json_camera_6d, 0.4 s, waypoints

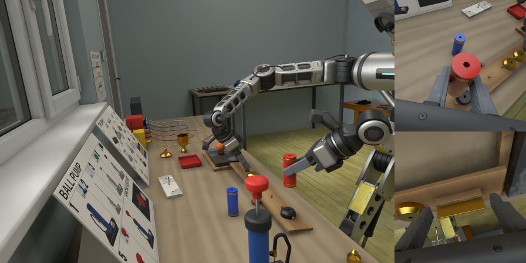R 172 116 1127, 54 77 34, -20 -28 94, 84. L 235 94 735, -63 49 60, 55 -25 79, 29. Base. Camera 463, -8 -96 -25
{"right": {"position": [0.172, 0.116, 1.127], "rotation": [-0.819, 0.574, -0.005, -0.200, -0.277, 0.940], "gripper": 0.084}, "left": {"position": [0.235, 0.094, 0.735], "rotation": [-0.542, -0.832, 0.114, 0.553, -0.251, 0.794], "gripper": 0.029}, "base": [0.000, 0.000, 0.000]}

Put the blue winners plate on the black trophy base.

{"right": {"position": [0.181, 0.111, 1.127], "rotation": [-0.970, 0.189, -0.156, -0.203, -0.267, 0.942], "gripper": 0.084}, "left": {"position": [0.235, 0.094, 0.735], "rotation": [-0.542, -0.832, 0.114, 0.553, -0.251, 0.794], "gripper": 0.019}, "base": [0.000, 0.000, 0.000]}
